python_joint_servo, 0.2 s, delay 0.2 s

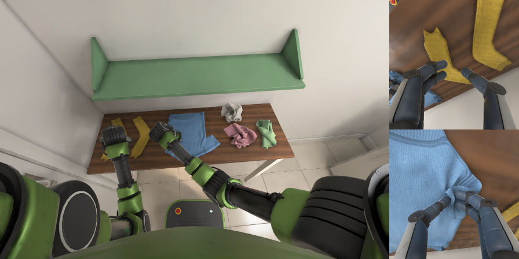R joints -47 21 79 -34 -105 -69, 478 136 821, 9 18 -98, -38 91 14, 8, tips 0 -14 146, 12 11 147, -12 10 147. L joints 18 -8 126 -21 -72 -141, 470 376 912, 26 2 -97, 56 82 16, 26, tips 0 22 145, 12 -21 146, -12 -21 146. Torso joints 621. Base. Camera 101 2 1612, 52 0 -85, 0 -100 0
right.servo_j([-0.825, 0.373, 1.373, -0.585, -1.832, -1.207])
right.gripper.move(0.008)
right.move_thumb(0.000, -0.014, 0.146)
right.move_index(0.012, 0.011, 0.147)
right.move_middle(-0.012, 0.010, 0.147)
left.servo_j([0.307, -0.137, 2.205, -0.372, -1.259, -2.454])
left.gripper.move(0.026)
left.move_thumb(0.000, 0.022, 0.145)
left.move_index(0.012, -0.021, 0.146)
left.move_middle(-0.012, -0.021, 0.146)
torso.move(0.621)
base.move(0.000, 0.000, 0.000)

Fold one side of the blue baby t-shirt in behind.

right.servo_j([-0.817, 0.369, 1.378, -0.586, -1.828, -1.213])
right.gripper.move(0.001)
right.move_thumb(0.000, -0.005, 0.145)
right.move_index(0.012, 0.002, 0.146)
right.move_middle(-0.012, 0.000, 0.146)
left.move_middle(-0.012, -0.022, 0.146)
